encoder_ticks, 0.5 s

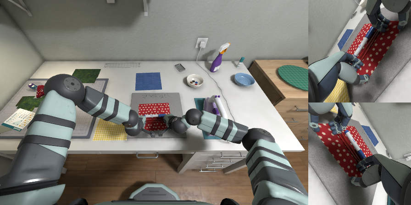R joints 57 34 102 105 55 54 -59, 482 -77 144, 0 0 -100, 98 22 0, 29, tips 13 19 104, 17 61 105, 3 61 105, -11 60 102. L joints 102 9 40 108 38 39 -4, 473 64 144, 0 0 -100, -99 12 0, 29, tips 13 -18 104, 17 -60 106, 3 -61 105, -10 -60 102. Torso joints 809. Base. Head 0 52. Camera 129 0 815, 61 0 -79, 0 -100 0
2697,2438,3213,3248,2668,2667,1377,29,13,19,104,17,61,105,3,61,105,-11,60,102,3210,2146,2504,3280,2480,2492,1998,29,13,-18,104,17,-60,106,3,-61,105,-10,-60,102,809,0,0,2048,2049,2639

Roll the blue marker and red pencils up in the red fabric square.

2696,2436,3212,3246,2674,2666,1379,0,17,54,90,17,39,99,4,49,102,-11,54,102,3207,2145,2503,3280,2480,2490,1998,0,14,-34,100,18,-49,103,3,-53,104,-10,-54,102,809,0,0,2048,2048,2639
